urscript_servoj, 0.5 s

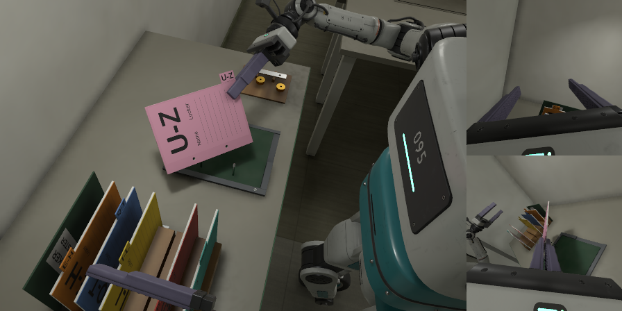R joints -20 56 25 119 -65 59 -7, 425 -258 167, 49 80 -36, 42 -57 -70, 4. L joints 4 23 12 142 -152 58 33, 523 277 297, 99 -16 -4, -13 -89 44, 128. Torso joints 378. Base. Camera 379 325 735, 3 -59 -81, -99 -14 6
servoj([-0.3559, 0.9838, 0.4336, 2.0685, -1.1289, 1.0221, -0.1241]) # right
rq_move(246) # right
servoj([0.0749, 0.4042, 0.2179, 2.4803, -2.6510, 1.0155, 0.5729]) # left
rq_move(0) # left
set_torso([0.378])
set_base([0.000, 0.000, 0.0000])

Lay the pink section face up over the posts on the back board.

servoj([-0.7319, 0.5801, 0.5802, 2.2566, -1.2031, 0.8170, 0.0281]) # right
rq_move(254) # right
servoj([0.0776, 0.4038, 0.2171, 2.4808, -2.6533, 1.0192, 0.5746]) # left
set_base([0.000, 0.000, 0.0001])
